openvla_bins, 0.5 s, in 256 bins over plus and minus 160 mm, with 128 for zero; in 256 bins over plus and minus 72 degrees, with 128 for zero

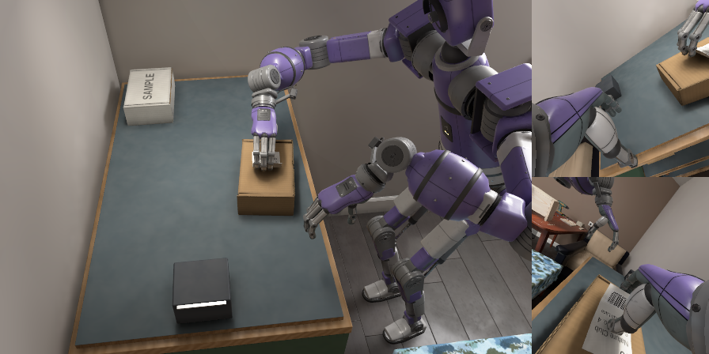R 6 -44 1231, -1 93 37, -2 37 -93, 55, tips 16 16 125, 21 82 126, 4 89 126, -12 86 122. L 144 102 1033, -4 74 68, 97 -12 19, 82, tips 15 2 125, 21 -95 125, 4 -95 125, -13 -96 122. Base. Camera 1796, 0 -72 -69

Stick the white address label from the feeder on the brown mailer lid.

128 128 125 125 128 128 178 127 114 128 128 136 128 128 128 128 128 128 127 128 128 128 128 128 128 216 128 128 128 128 128 128 128 128 128 128 128 128 128 128 128
